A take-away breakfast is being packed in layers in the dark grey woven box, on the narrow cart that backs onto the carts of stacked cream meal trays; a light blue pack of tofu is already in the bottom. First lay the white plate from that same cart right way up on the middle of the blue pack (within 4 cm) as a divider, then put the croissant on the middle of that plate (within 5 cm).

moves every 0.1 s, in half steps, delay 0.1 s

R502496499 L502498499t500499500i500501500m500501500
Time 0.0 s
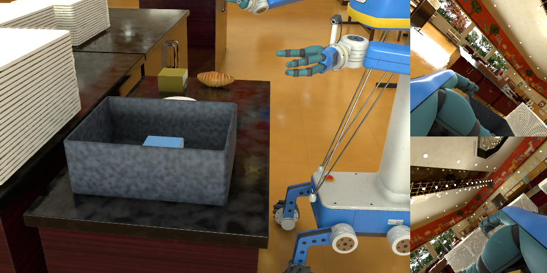C527 R522554645486495401405473515096t515488623i521606624m504606625e629549708 L546568487400503497497501600096t515512623i521394624m504394625e671571494

L493498508502508499500t500489501i500512501m500512500
L482496524504522495500i500513501
L471494538507536492500t500486501i500513500m500512500
L462494547508548486500t500488500i500512500m500512500
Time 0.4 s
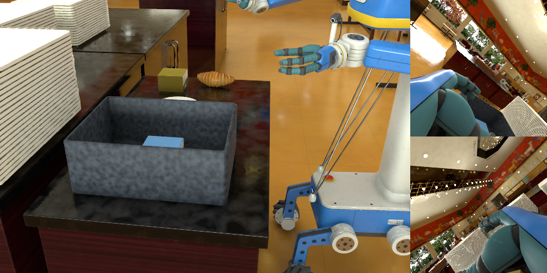C527 R522554645486495401405474515096t515488623i521606624m504606625e629549708 L542568493401506510510498599078t515500624i521408625m504406625e670568488

L460494551509558483500t500487500i500512500m500512500
L457496553508566482500t500488500i500512500m500512500
L456496551504568479500t500488500i500512500m500512500
L456498548503568477500t500490500i500512500m500512500
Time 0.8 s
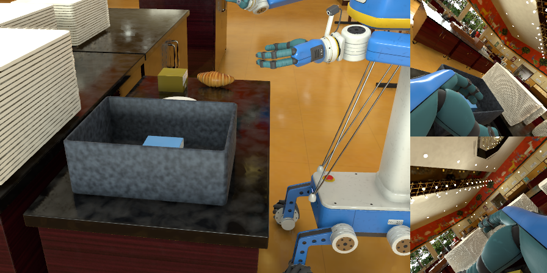C527 R522554645486495401405474515096t515488623i521606624m504606625e629549708 L534568505416516551550490586048t515485625i521423625m504421625e660553466

L457496546500570477500t500491500i500510500m500512500e385350384
L460498544499570478500t500491500i500505500m500505500e368338407
L462500543494570478500t500497500i500503500m500505500e361348439
L463500540492568479500t500496500e372378470
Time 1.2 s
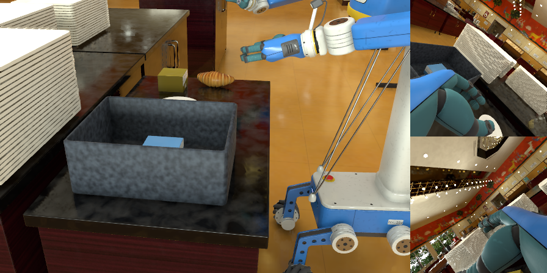C527 R522554645486495401405474515096t515488623i521606624m504606625e629549708 L527568514447526581579481558030t515476625i521432625m504431625e642531449

R503498501e500500500 L464498537489568481500t500497499i500504499m500503499e379414491
L466500533487566485500t501489497i500508498m500504498e398458503
L469500534485564486500t500499500i500499500m499500500e408500512
L470500536482566485500i500497501m500499501e405530520
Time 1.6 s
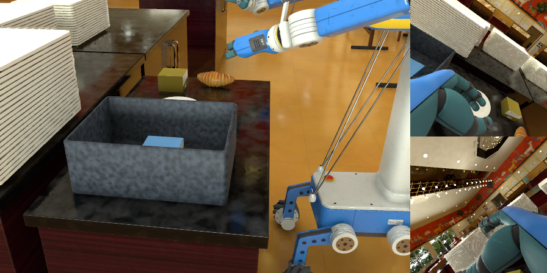C527 R522555645486495401405474515096t515488623i521606624m504606625e629549708 L521569523498537593595472513017t516469623i521438624m504435624e614515447

L469504539480568486500e397544529
L468504541480570489500
L469502543479570491500
L472502544478570494500
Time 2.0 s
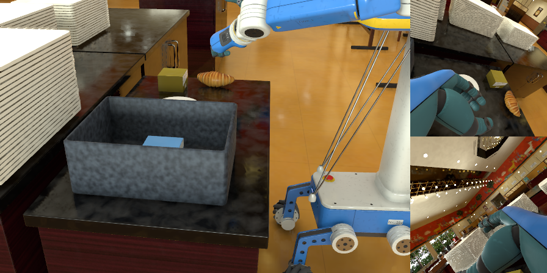C527 R522554645486495401405474515096t515488623i521606624m504606625e629549708 L516571530543547577589463473024t515473624i521433625m504433625e592524455

L476502542477570497500
L477502541477570500500
L478504542477570504500
L480506541478570506500
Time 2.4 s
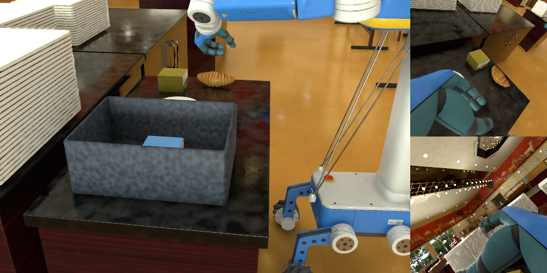C527 R522554645486495401405474515096t515488623i521606624m504606625e629549708 L512573537573556539567455440024t515473624i521433625m504433625e568528472

L484506539479570508500e410480607
L485506539480570509500e420472610
L487506538482568513500e435472607
L489508537483568514500e449478603
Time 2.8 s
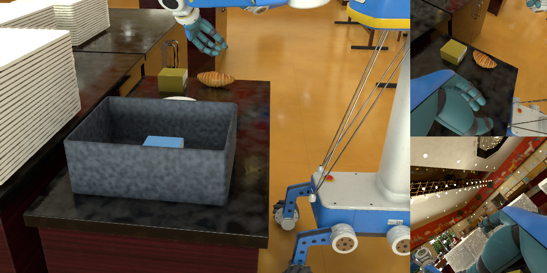C527 R522554645486495401405474515096t515488623i521606624m504606625e629549708 L508575543577563493535449422024t515473624i521433625m504433625e552523494

L489510534485568518500
L491510533488570519500
L495510531490570519500
L496512530491568521500
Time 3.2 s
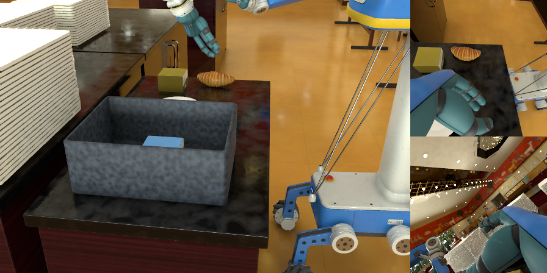C527 R522555645486495401405474515096t515488623i521606624m504606625e629549708 L505578548560568458506444417024t515473624i521433625m504433625e547521507

L496514525494568522500
L496514525499570522500
L497516523501568522500e495490512
L499518522504570523500
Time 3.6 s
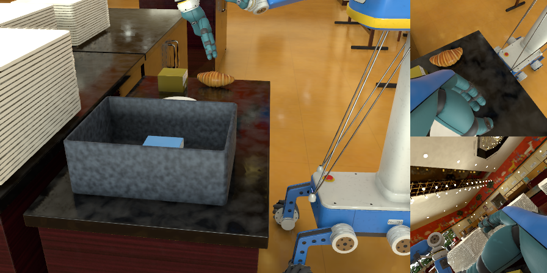C527 R522555645486495401405474515096t515488623i521606624m504606625e629549708 L502582554517573434472440426024t515473624i521433625m504433625e545519516

L500518516506568522500
L500520516508568521500
L498524513511568519500
L497526511513568518500
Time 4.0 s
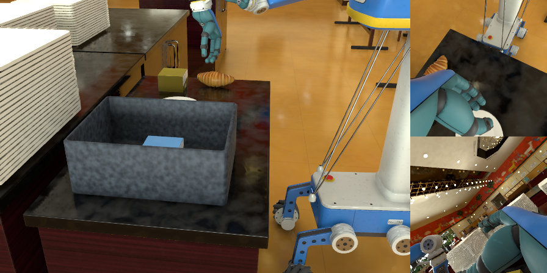C527 R522555645486495401405474515096t515488623i521606624m504606625e629549708 L500586558474576440449437442024t515473624i521433625m504433625e546519511

L499528510513568515500
L498530508515566514500
L498542508515556510500
L493558511510532506500
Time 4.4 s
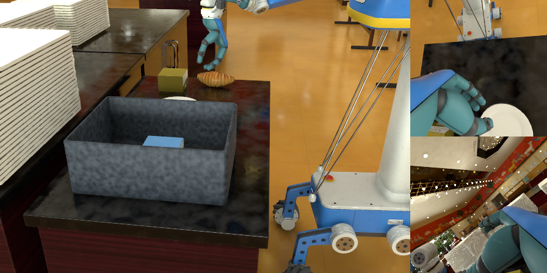C527 R522554645486495401405474515096t515488623i521606624m504606625e629549708 L498593561445576466433436463024t515473624i521433625m504433625e548522504

L493568511
L495560507
L500540504500500500500
L502518499
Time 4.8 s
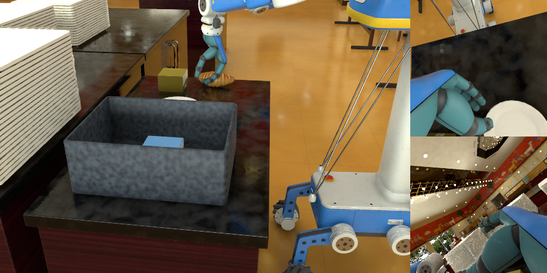C527 R522555645486495401405474515096t515488623i521606624m504606625e629549708 L496606563443577471432436465024t515473624i521433625m504433625e549529508

hold
hold
hold
L502496499
hold
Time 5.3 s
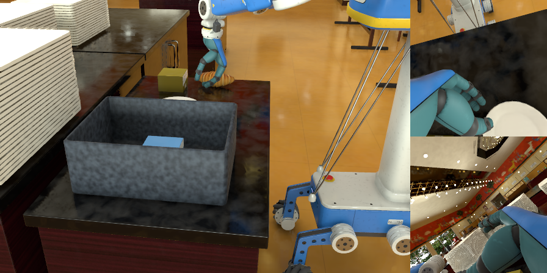C527 R522555645486495401405474515096t515488623i521606624m504606625e629549708 L496606563443577471432436465024t515473624i521433625m504433625e549529508

hold
L503494498
hold
hold
hold
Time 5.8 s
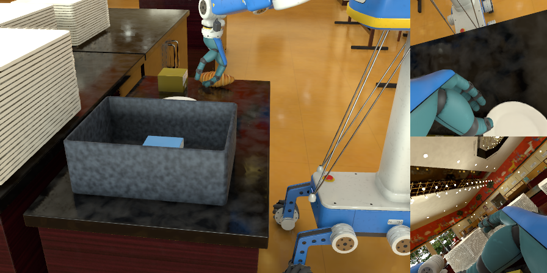C527 R522555645486495401405474515096t515488623i521606624m504606625e629549708 L496606563443577471432436465024t515473624i521433625m504433625e549529508

L499522498505500493500
L496546498509502483500
L495556496509500483500
L495546496507500489500
L492538493
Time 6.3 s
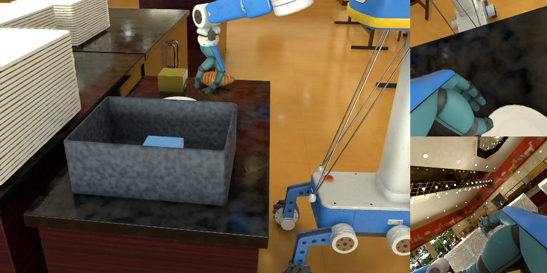C527 R522555645486495401405474515096t515488623i521606624m504606625e629549708 L496615563450583475426444463024t515473624i521433625m504433625e550535512

L488532491
L481526488
L477518483
L475508484
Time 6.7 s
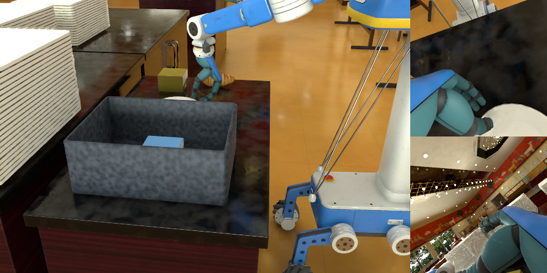C527 R522554645486495401405474515096t515488623i521606624m504606625e629549708 L492622561451584476425446462024t515473624i521433625m504433625e551538516

L475500484
L475498484
L476498486
L485498490
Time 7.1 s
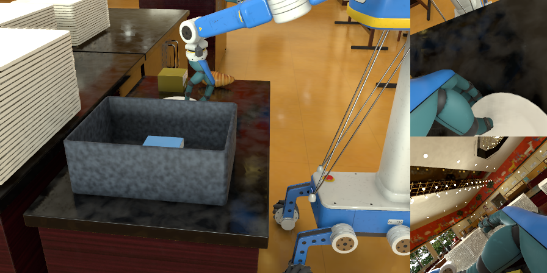C527 R522554645486495401405474515096t515488623i521606624m504606625e629549708 L487623558451584476425446462024t515473624i521434625m504433625e550538519

hold
hold
Lt500495500m500505500
hold
Lt500495500m500506500
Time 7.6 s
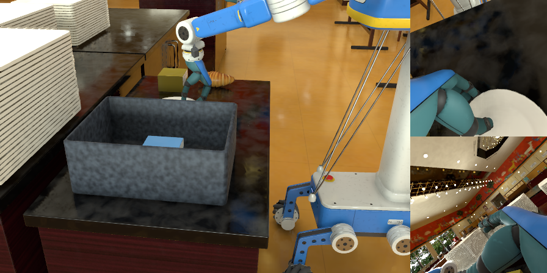C527 R522555645486495401405474515096t515488623i521606624m504606625e629549708 L486623558451584476425446462021t515471624i521434625m504435626e550538520

Lt500496500m500499499
Lt500496500
Lt500496500
Lt500496500
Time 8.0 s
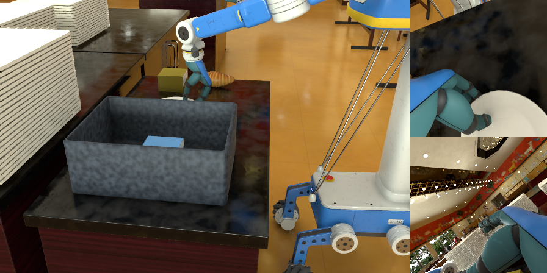C527 R522555645486495401405474515096t515488623i521606624m504606625e629549708 L486623558451584476425445462016t515466624i521434625m504435625e550538520

Lt500496500
Lt500496500
Lt500496500
Lt500496500
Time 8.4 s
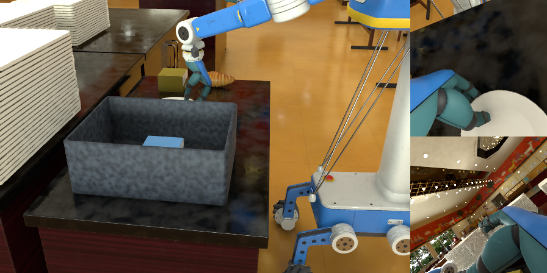C527 R522555645486495401405474515096t515488623i521606624m504606625e629549708 L486623558451584476425445462012t516461624i521434625m504435625e550538520

Lt500500499i500501500
Lt500492496i500507498m500503499
Lt502479490i499515495m500508497
Lt504468482i499523491m500512495
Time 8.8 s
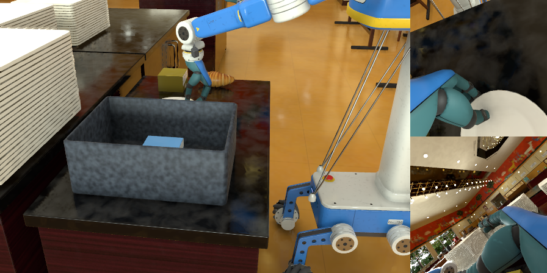C527 R522555645486495401405474515096t515488623i521606624m504606625e629549708 L486623558451584476425445462003t516455622i521437624m504436625e550538520

Lt504471483i499521491m500511496
L502494499i499521491m501510496
L504488500497500506500i499522490m501511495
L504480500493500516500
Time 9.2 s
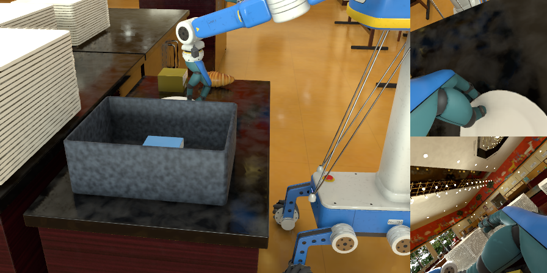C527 R522555645486495401405474515096t515488623i521606624m504606625e629549708 L485622558451584475425445462000t515450621i519439624m504438624e550538519

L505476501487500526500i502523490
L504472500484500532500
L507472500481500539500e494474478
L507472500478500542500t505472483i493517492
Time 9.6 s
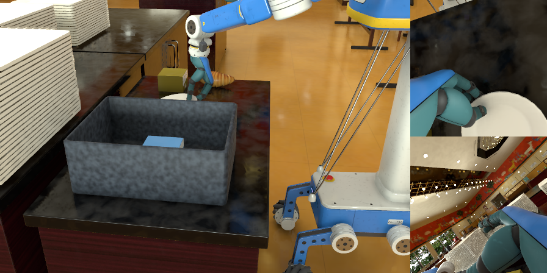C527 R522555645486495401405474515096t515488623i521606624m504606625e629549708 L486618558437570468437429468000t515451621i528444623m505438624e549534513

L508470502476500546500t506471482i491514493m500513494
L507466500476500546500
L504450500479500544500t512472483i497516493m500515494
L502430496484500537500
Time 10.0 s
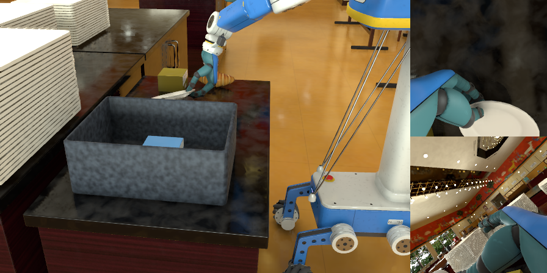C527 R522555645486495401405474515096t515488623i521606624m504606625e629549708 L486611558418541459463409482000t509451620i521443623m505436624e548530512

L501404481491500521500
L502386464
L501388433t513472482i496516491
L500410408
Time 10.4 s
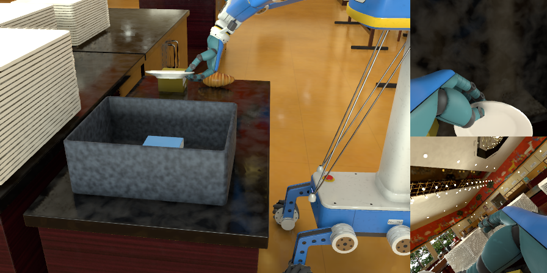C527 R522555645486495401405474515096t515488623i521606624m504606625e629549708 L486591553414528457475404487000t511451621i524444624m505437625e548519503

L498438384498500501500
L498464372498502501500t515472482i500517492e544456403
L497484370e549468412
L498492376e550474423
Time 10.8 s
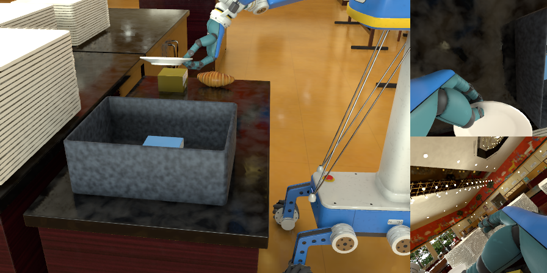C527 R522555645486495401405474515096t515488623i521606624m504606625e629549708 L485580530413527458475404488000t511451621i522443623m504437625e556510483

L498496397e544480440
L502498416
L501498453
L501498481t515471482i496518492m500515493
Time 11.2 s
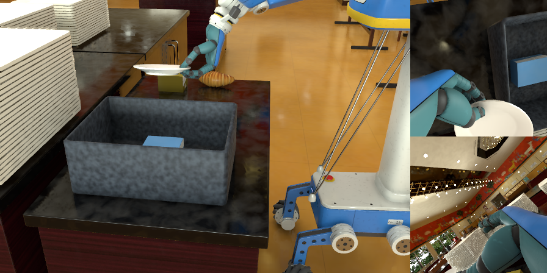C527 R522554645486495401405474515096t515488623i521606624m504606625e629549708 L485580511413528458475404488000t512451621i524443623m504437625e564506473

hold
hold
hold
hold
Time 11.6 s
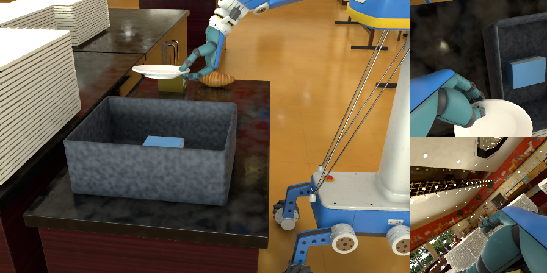C527 R522555645486495401405474515096t515488623i521606624m504606625e629549708 L484580510413527458475404488000t513451621i524442624m504438624e564507473

L503496473501502502500t515471481i496519490
L503496441
L505496409
L505496393500502500500
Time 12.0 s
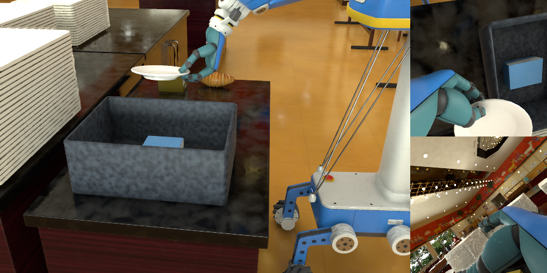C527 R522555645486495401405474515096t515488623i521606624m504606625e629549708 L484580505413527459476404488000t513451621i523442624m504438624e567506470

L506498381
L504502378t516471481
L506520386500502500500
L502536400502502496500
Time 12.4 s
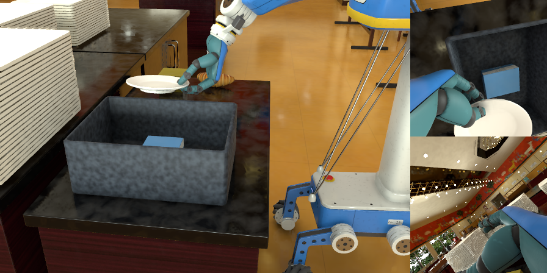C527 R522554645486495401405474515096t515488623i521606624m504606625e629549708 L485581479413528460475404488000t513451621i523442624m504438624e579502460

L502556432505500488500
L500564461508500482500t517471480
Re497502499 L501562486510500481500e472520519
L501552497509500483500
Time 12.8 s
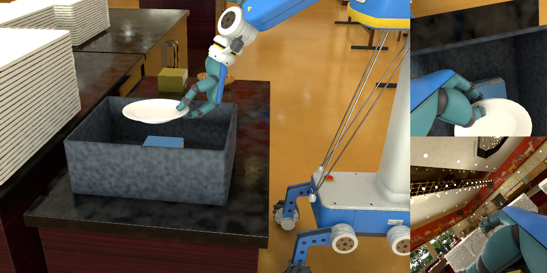C527 R522554645486495401405474515096t515488623i521606624m504606625e629549708 L485593466415537462466407484000t514451621i523442624m504438624e578506461

L502546503506500487500
L503546501504500491500t513471481i497522490m501511495
L503536501
L503528501501500497500t505471482i497524489m500505498
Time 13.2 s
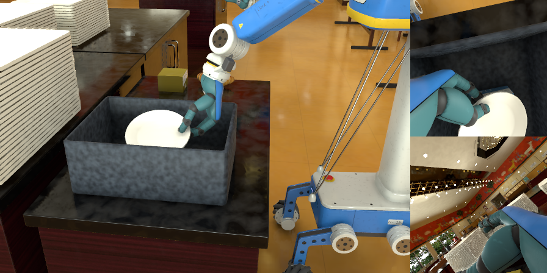C527 R522554645486495401405474515096t515488623i521606624m504606625e629549708 L485604466419546463458411481000t525451621i523440624m504445621e574511464

L504514500t503471482i496525488
Lt501473483
hold
Lt500474484i498526487
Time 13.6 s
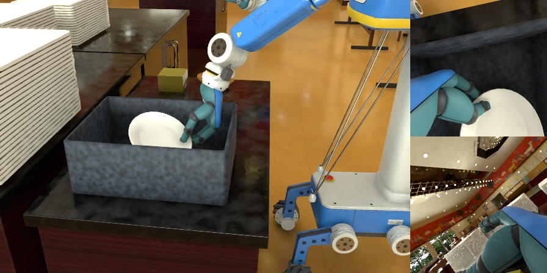C527 R522554645486495401405474515096t515488623i521606624m504606625e629549708 L485607466419547463458412481000t526449620i522439625m504446621e573512464

hold
Lt500486493i499514495m500502499
Lt501501500i501501500m500501500
L504496502t501503500i501498500m500498500
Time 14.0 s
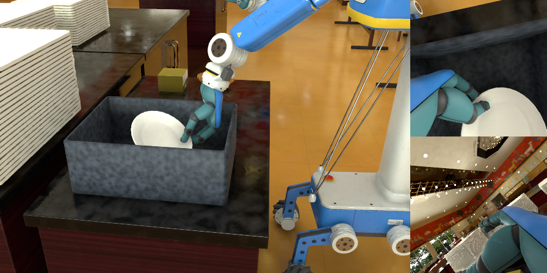C527 R522554645486495401405474515096t515488623i521606624m504606625e629549708 L485607466420547463457412481000t525448621i520439625m504446622e573512464

Lt500504500i501496500m500496500
Lt497516501i502489500m500489500
L503496501t492522502i501491501m500487501
L503496501503500494500t490523502i500497500m501486501
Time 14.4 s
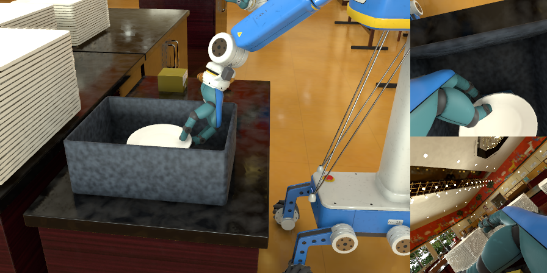C527 R522554645486495401405474515096t515488623i521606624m504606625e629549708 L485607466420547463457412481011t524460622i522431625m503436623e574512464

L501494497509500479500t493512502m501489502
L498490497515500466500t496504501i499502500m501499501
L498490501520498459500m500504501
L506490506522498458500m500506500
